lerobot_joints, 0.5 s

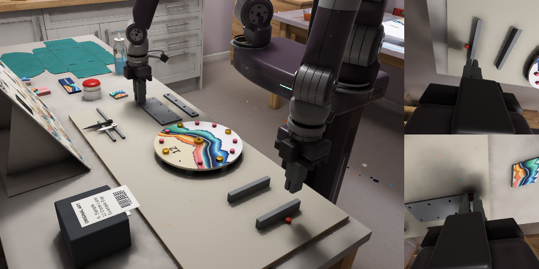R joints 24 27 37 93 0 22 -24, 398 -341 35, 1 0 -100, 0 -100 0, 11. L joints 23 18 29 110 0 23 -23, 365 317 94, 1 0 -100, 0 -100 0, 3. Torso joints 715. Base. Camera 862 685 562, -50 -70 -51, -83 56 3
{"right_j1.pos": 24.4, "right_j2.pos": 27.4, "right_j3.pos": 37.1, "right_j4.pos": 93.0, "right_j5.pos": 0.4, "right_j6.pos": 21.9, "right_j7.pos": -24.5, "right_grip.pos": 12, "left_j1.pos": 22.9, "left_j2.pos": 17.7, "left_j3.pos": 28.9, "left_j4.pos": 110.1, "left_j5.pos": 0.2, "left_j6.pos": 22.6, "left_j7.pos": -23.0, "left_grip.pos": 3, "t1.pos": 714.8, "forward.pos": 0.0, "left.pos": 0.0, "turn_left.pos": 0.0}

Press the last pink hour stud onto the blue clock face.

{"right_j1.pos": 21.6, "right_j2.pos": 24.5, "right_j3.pos": 36.4, "right_j4.pos": 94.9, "right_j5.pos": 0.1, "right_j6.pos": 23.7, "right_j7.pos": -21.1, "right_grip.pos": 8, "left_j1.pos": 22.9, "left_j2.pos": 17.8, "left_j3.pos": 28.9, "left_j4.pos": 110.0, "left_j5.pos": 0.2, "left_j6.pos": 22.6, "left_j7.pos": -23.0, "left_grip.pos": 7, "t1.pos": 714.8, "forward.pos": 0.0, "left.pos": -0.1, "turn_left.pos": 0.0}
